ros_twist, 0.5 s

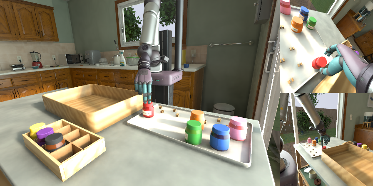R 486 213 93, 0 0 -100, 88 48 0, 55, tips 15 12 124, 24 81 126, 6 82 125, -10 40 66, -21 39 59. Base. Camera 1013 546 298, -78 -56 -27, -57 82 -5

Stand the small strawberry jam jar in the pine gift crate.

twist: {linear: {x: 0.000, y: -0.002, z: -0.001}, angular: {x: 0.00, y: 0.00, z: 0.00}}
gripper: {position: 0.055}
thumb: {thumb_x: 0.000, thumb_y: 0.000, thumb_z: 0.000}
index: {index_x: 0.000, index_y: 0.000, index_z: 0.000}
middle: {middle_x: 0.000, middle_y: 0.000, middle_z: 0.000}
ring: {ring_x: 0.000, ring_y: 0.000, ring_z: 0.000}
little: {little_x: 0.000, little_y: 0.000, little_z: 0.000}
cmd_vel: {linear: {x: 0.000, y: 0.000}, angular: {z: 0.000}}
